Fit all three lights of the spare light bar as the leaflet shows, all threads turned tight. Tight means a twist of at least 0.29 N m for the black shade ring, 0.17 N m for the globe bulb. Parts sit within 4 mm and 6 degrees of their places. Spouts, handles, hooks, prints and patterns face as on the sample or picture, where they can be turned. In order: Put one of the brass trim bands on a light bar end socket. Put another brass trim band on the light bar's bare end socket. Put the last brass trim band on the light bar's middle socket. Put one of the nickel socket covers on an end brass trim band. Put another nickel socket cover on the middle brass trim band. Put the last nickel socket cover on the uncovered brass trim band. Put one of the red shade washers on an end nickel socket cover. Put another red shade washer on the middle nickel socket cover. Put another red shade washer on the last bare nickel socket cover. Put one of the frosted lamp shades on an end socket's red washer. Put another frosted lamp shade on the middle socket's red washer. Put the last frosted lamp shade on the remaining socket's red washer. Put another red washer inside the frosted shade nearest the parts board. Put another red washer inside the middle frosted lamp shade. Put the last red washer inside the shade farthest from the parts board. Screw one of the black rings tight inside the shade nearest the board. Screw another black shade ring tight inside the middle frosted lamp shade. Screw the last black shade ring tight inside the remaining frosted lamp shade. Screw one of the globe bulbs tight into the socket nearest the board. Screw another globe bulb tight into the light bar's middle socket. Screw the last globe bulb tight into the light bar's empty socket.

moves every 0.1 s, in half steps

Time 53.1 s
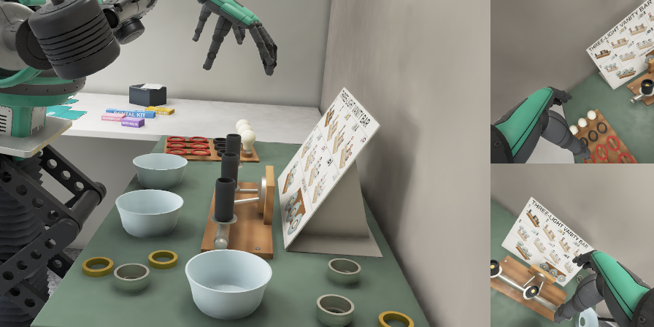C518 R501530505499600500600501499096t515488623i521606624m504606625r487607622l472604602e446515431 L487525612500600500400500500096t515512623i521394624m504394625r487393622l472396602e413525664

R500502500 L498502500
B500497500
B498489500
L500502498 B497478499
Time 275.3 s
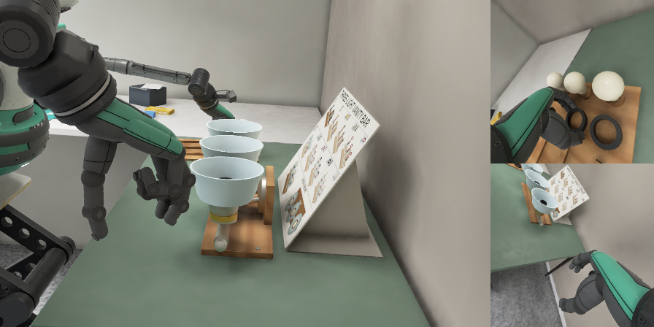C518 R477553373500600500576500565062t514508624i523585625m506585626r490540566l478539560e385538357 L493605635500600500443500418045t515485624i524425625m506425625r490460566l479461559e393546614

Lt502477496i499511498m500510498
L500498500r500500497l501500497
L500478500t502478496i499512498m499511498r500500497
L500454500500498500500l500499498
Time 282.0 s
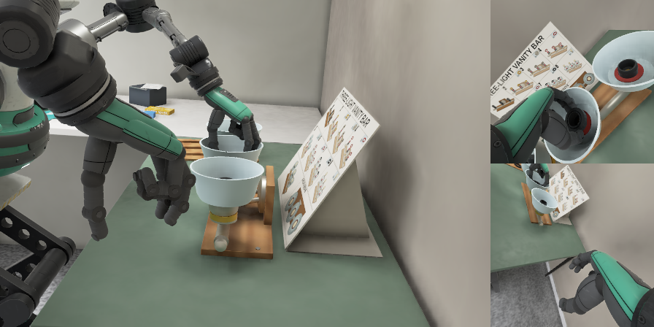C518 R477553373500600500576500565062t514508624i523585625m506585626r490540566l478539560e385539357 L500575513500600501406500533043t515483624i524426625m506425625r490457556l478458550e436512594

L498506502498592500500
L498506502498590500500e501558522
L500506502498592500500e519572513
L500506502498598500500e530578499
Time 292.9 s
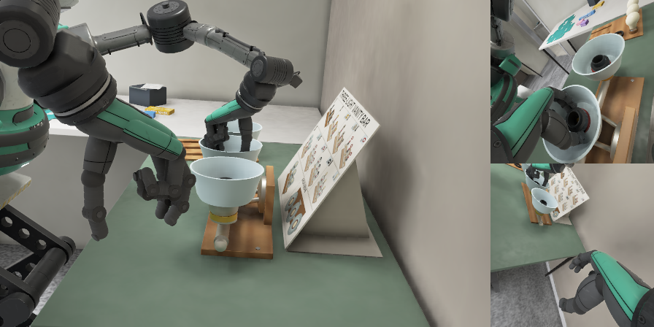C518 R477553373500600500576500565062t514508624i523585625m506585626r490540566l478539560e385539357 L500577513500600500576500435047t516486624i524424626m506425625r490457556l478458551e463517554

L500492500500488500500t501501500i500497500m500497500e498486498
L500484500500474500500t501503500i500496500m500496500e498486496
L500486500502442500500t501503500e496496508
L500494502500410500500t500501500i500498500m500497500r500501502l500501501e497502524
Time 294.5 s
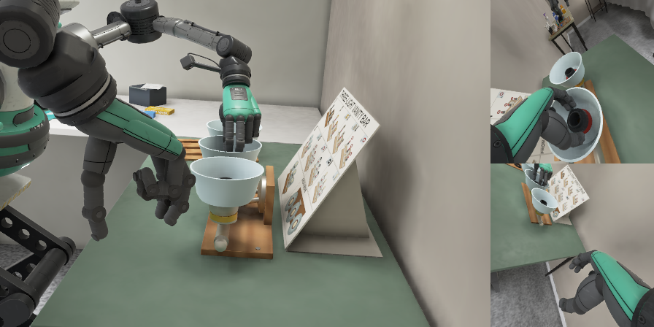C518 R477553373500600500576500565062t514508624i523585625m506585626r490540566l478539560e385539357 L500574513499600501480499598053t515487625i524419626m507419625r490460566l479460559e437516595

L498500498500412498500l500501501
L498500498500418498500e472442489
L498502498500422500500e488466488
L498502498500420500500e504488490
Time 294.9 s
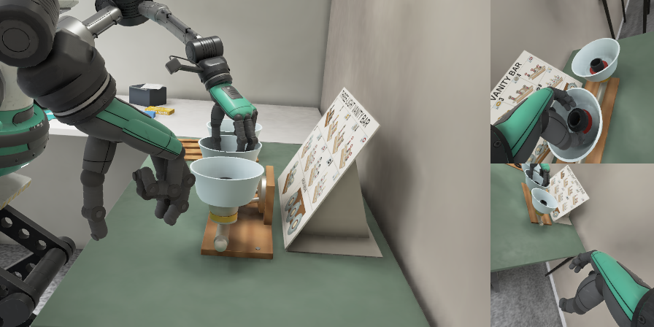C518 R477553373500600500576500565062t514508624i523585625m506585626r490540566l478539560e385539357 L500574513500600500422500563053t515487625i524419626m507419625r490460566l479461560e432506594

L500504500500414500500e522506487
L502502500500408500500e537514481
L502502500500400500500e552506458
L502500498502392500500
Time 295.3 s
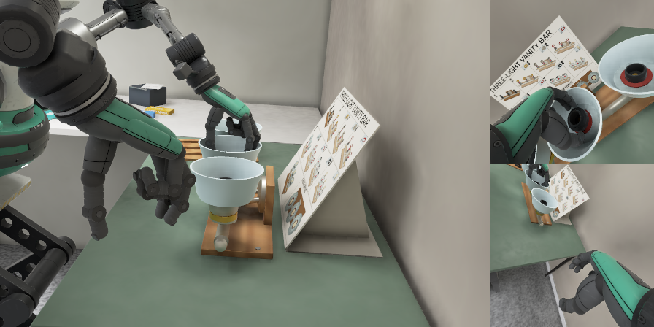C518 R477553373500600500576500565062t514508624i523585625m506585626r490540566l478539560e385539357 L500574513499600499400500503053t515487625i524419626m507419625r490460566l479461560e438508590

L500500498502388500500e556462408
L500502498502386500500
L500502500502386500500e548476400
L500504500502388502500e540482400
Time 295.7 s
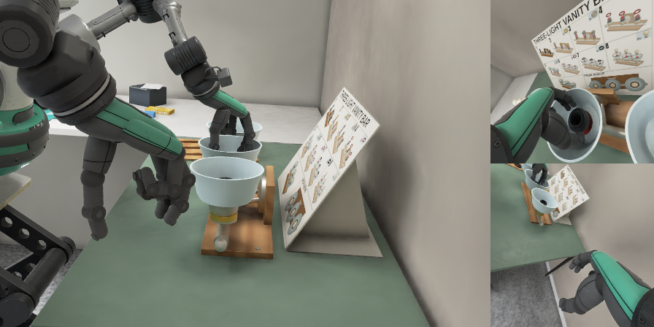C518 R477553373500600500576500565062t514508624i523585625m506585626r490540566l478539560e385539357 L500574513501600499428500431053t515487625i524419626m507419625r490460566l479461560e449502571

L500502500502388502500e532490409
L498502500502388502500
L498502500500388502500e527514435
L498502500500402502500e514502443
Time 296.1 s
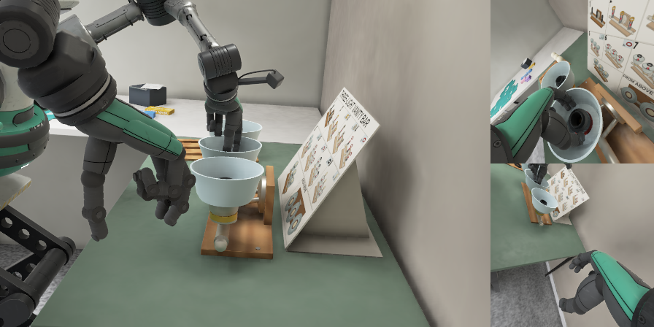C518 R477553373500600500576500565062t514508624i523585625m506585626r490540566l478539560e385539357 L500574513500600500499500400053t515487625i524419626m507419625r490460566l479461560e456503555

L500502500500442500500
L500500500500480500500
hold
hold
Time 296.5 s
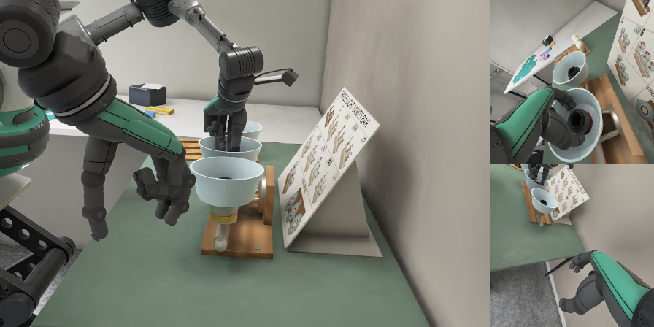C518 R477553373500600500576500565062t514508624i523585625m506585626r490540566l478539560e385539357 L500574513500600500525500403053t515487625i524419626m507419625r490460566l479461560e457503550

L500516500500502500500t500496500i500504500m500504500
L500526500500504500500t500495500i500505500m500505500
L500522500500506500500t500495500i500505500m500505500
L500508500500508500500t500501500i500505500m500505500
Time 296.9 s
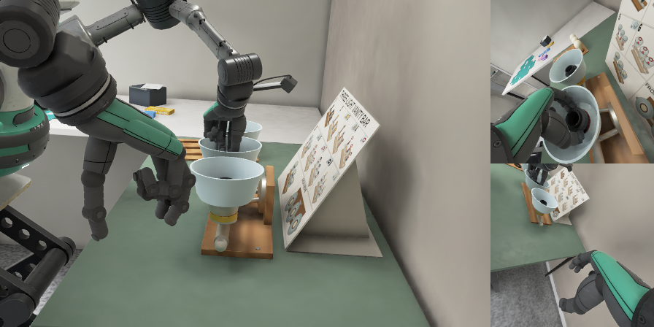C518 R477553373500600500576500565062t514508624i523585625m506585626r490540566l478539560e385539357 L500577513500600500523500403046t515485625i524423626m507424625r490460566l479461560e457504551

L500504500500514500500t500497500i500502500m500501500
L500504500500524500500t500488498i499505499m500504499r500500498l500499498e490486506
L500504500498556500500t501479496i499509498m500507498r500500497l501500497
L500504500498590500500t501477495i499511498m499509497r500500497l501500497
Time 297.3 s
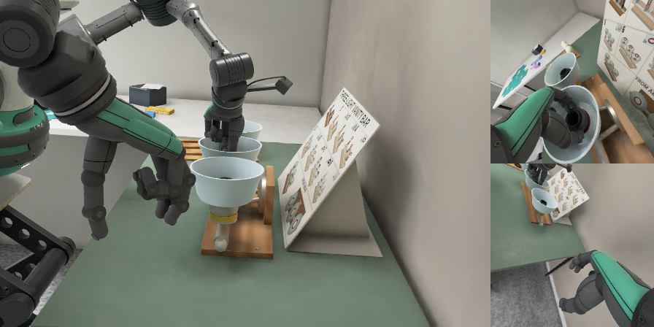C518 R477553373500600500576500565062t514508624i523585625m506585626r490540566l478539560e385539357 L500577513500600500502500400044t515483624i524424625m506425625r490460564l479461558e456502552

L500502502500608500500t501477495i499512498m499511497r500500497l501499497e466474559
L500502502500610500500t501478496i499513498r500500497l501500498
L498502500498610500500r500500497l500500498
L498504498498612500500i499512498m500510498r500500497l500500498e462520606
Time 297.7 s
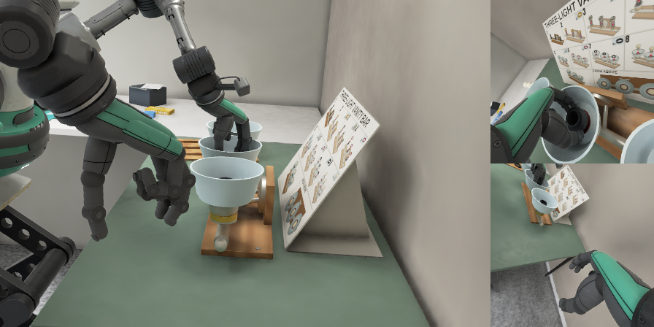C518 R477553373500600500576500565062t514508624i523585625m506585626r490540566l478539560e385539357 L500577513500600500439500421043t515483624i524424625m506426625r490460561l479460555e449499567

L498504500498612500500
L498504500498612500500r500499497l500499498
L496504498498612500500e450564604
L496504498498610500500
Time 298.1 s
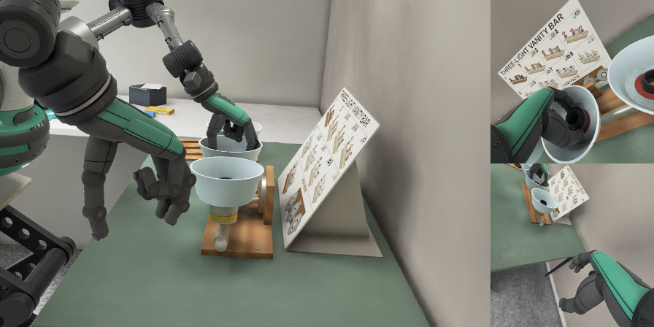C518 R477553373500600500576500565062t514508624i523585625m506585626r490540566l478539560e385539357 L500577513500600501400500499043t514482624i524424626m506425625r491459557l479460552e440508588

L496504500498602500500i499514498m500512497r499499499l500499499
L496502500498596502500
L498502500498592502500
L498504498496590502500r500498499e501550518
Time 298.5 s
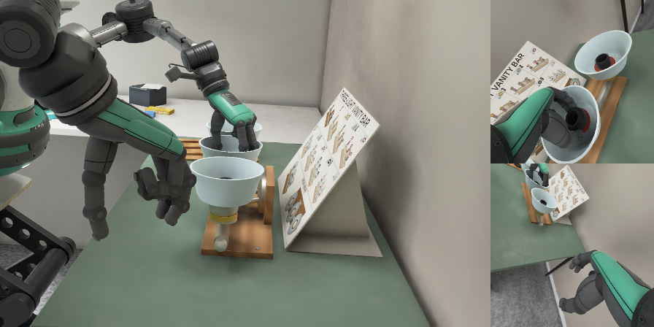C518 R477553373500600500576500565062t514508624i523585625m506585626r490540566l478539560e385539357 L500577513501600501424500565043t514482624i524424626m506424625r490458557l478459551e435519598

Re500498500 L498502500498590502500e516564507
L498504500498596502500e532564493
L498504500498604502500
L496504500498608502500
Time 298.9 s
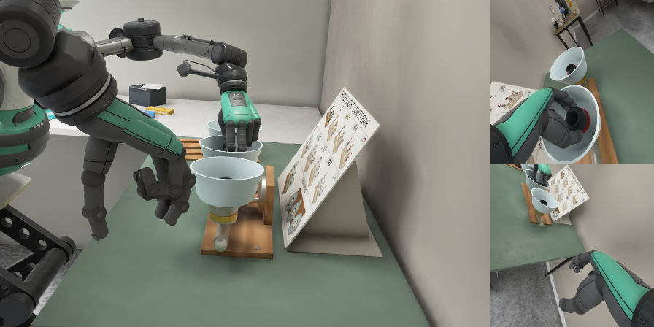C518 R477553373500600500576500565062t514508624i523585625m506585626r490540566l478539560e385538357 L500577513501600500482500598043t514482625i524424626m506425625r490457556l478459551e440530597

L496504500500610502500t504478495
L498504500500612502500e567508429
L498504500500614502500
L496504502500612500500e561494414
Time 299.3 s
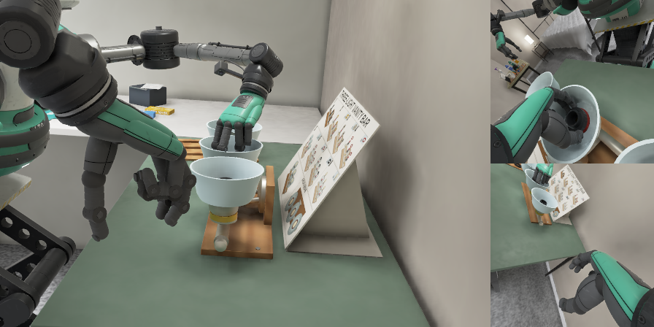C518 R477554373500600500576500565062t514508624i523585625m506585626r490540566l478539560e385539357 L500577513500600500557500582043t514483625i524425626m506425625r490457556l478459551e454533583

L496504502500612500500
L498504502502612500500e543486412
L498504502502612500500e535482417
L498504502502612498500e521456425
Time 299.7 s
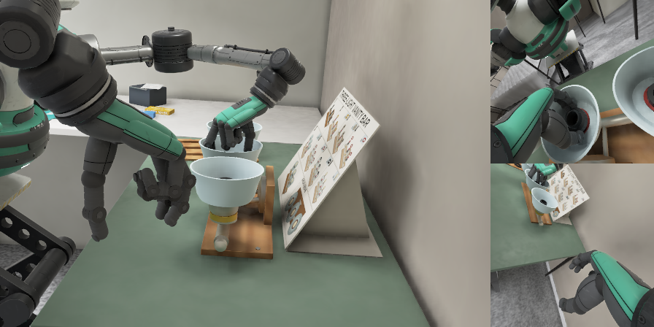C518 R477554373500600500576500565062t514508624i523585625m506585626r490540566l478539560e385539357 L500578513500600499599500516043t515484625i524426626m506426625r490457556l478459551e463532566

L498504502502612498500t504477495i498511497m500509497e507428432
L500504502502610498500e499420436
L500504502502604500500e492434454
L500502502500568502500
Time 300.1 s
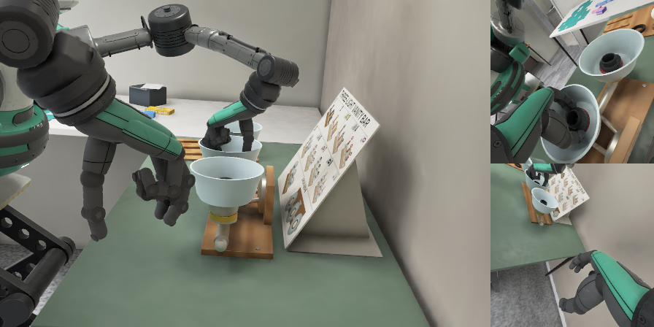C518 R477553373500600500576500565062t514508624i523585625m506585626r490540566l478539560e385539357 L500578513500600500582500442043t517484624i523425625m505427625r490457556l478459551e463518554

Lt500477495
L500502502500504500500
L500502502
Lt500483497i500509499m501506498
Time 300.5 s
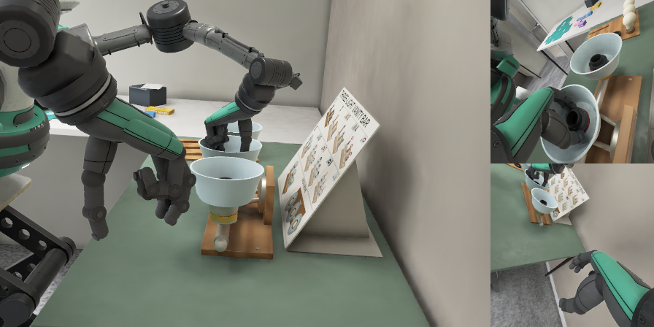C518 R477553373500600500576500565062t514508624i523585625m506585626r490540566l478539560e385539357 L500578513500600500574500433043t516484624i523425625m505427625r490457556l478459551e463517553

L500502502500498500500t500494500i500503500m500502500
L500502502500496500500t501501500i500499500m499500500
L500502502500494500500t501501500i499499500m500499500
L500500500500492500500t501501500i500498500m500498500
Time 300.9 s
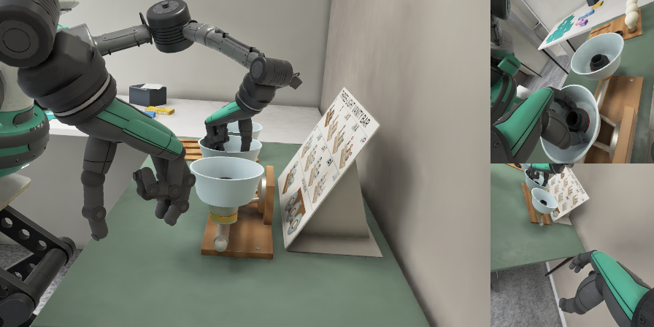C518 R477553373500600500576500565062t514508624i523585625m506585626r490540566l478539560e385539357 L500578513500600500576500435047t516486625i523424625m505425625r490457556l478459551e463517553

L500490500500488500500t501502500i500497500m500498500
L500480500500476500500t501504500i500496500m500496500e498488498
L500484500500442500500t501503500i500498500e496490506
L500494500500410500500t500501500i500499500m500497500r500502503l500501502e495498520
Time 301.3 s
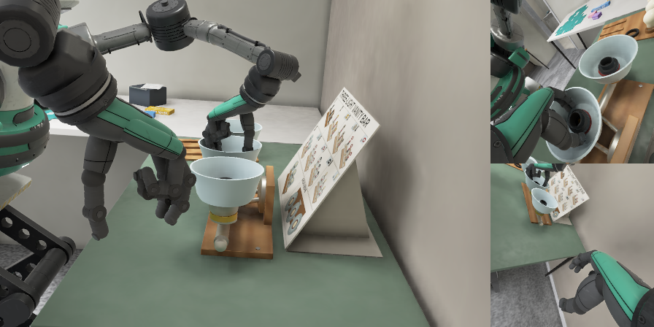C518 R477553373500600500576500565062t514508624i523585625m506585626r490540566l478539560e385539357 L500574513500600500588500452054t517489625i523420625m505421625r490457556l478459551e462516554

L500504502500392500500t499499500m501498500r500503504l500502505
L500502502500388500500i501499500r500502506l500501504e486502559
L498502502500388500500t499499500r500500504
L498500500500388500500t499499500r500500503l501500502e471516587
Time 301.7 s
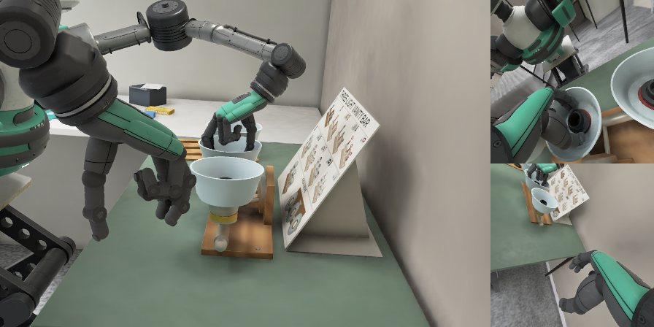C518 R477553373500600500576500565062t514508624i523585625m506585626r490540566l478539560e385539357 L500575513500600501596499528054t516488625i524419625m506419625r490459562l478460556e460517564

L498500500498388500500r500500502e464534602
L500502502498388500500r500500502l500500502
L500498502498388498500r500500502l500500502
L498498500500388498500r500500502
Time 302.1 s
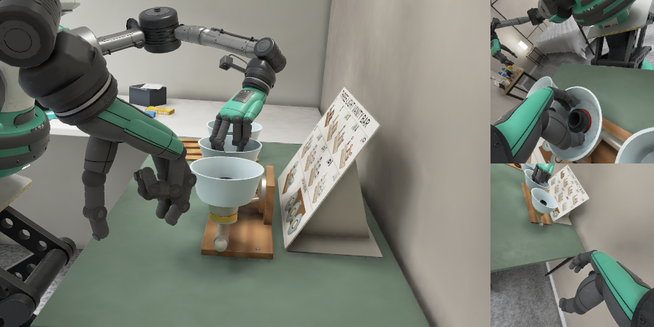C518 R477553373500600500576500565062t514508624i523585625m506585626r490540566l478539560e385539357 L500575513500600501547499588053t515488625i524419625m506419625r490459564l478460558e451521584

L498500500500388498500e429480569
L500500498498390498500
L500500498498396498500l501501501e439464536
L498502498498404500500
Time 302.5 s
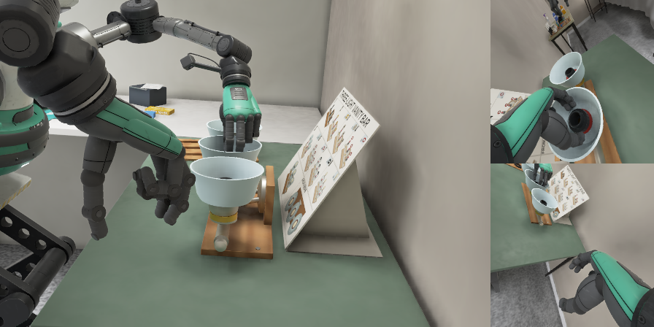C518 R477553373500600500576500565062t514508624i523585625m506585626r490540566l478539560e385539357 L500574513500600501472499596053t515488625i524419625m506419625r490459566l479461559e437516595

L498500498500412498500e458438500
L498500500500418498500e470440489
L496500500500422500500e486462489
L498502498500418502500e506490490
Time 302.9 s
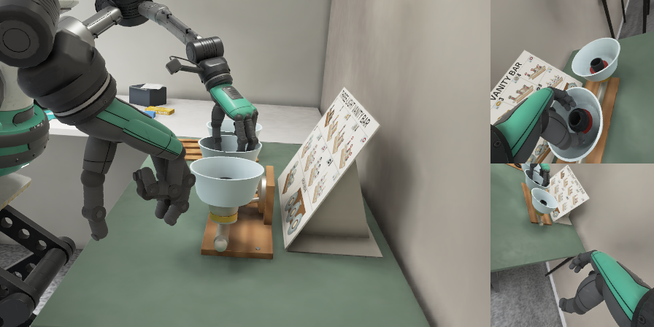C518 R477553373500600500576500565062t514508624i523585625m506585626r490540566l478539560e385539357 L500574513500600500422500563053t515488625i524419625m506419625r490459566l479461560e431506594

L500502498502414500500e524506487
L502504500502408500500e539514478
L502500500500400500500e550502458
L500502498500392500500
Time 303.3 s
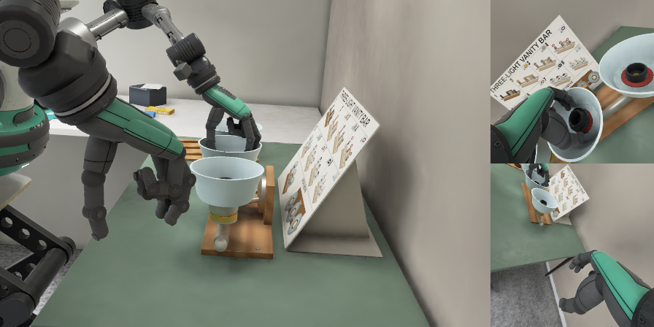C518 R477553373500600500576500565062t514508624i523585625m506585626r490540566l478539560e385539357 L500574513499600500400499503053t515488625i524419625m506419625r490459566l479461560e438508590

L500500498502388500500
L500502500502386500500e554468400
L500502500502386502500
L500504500502388502500e540482400
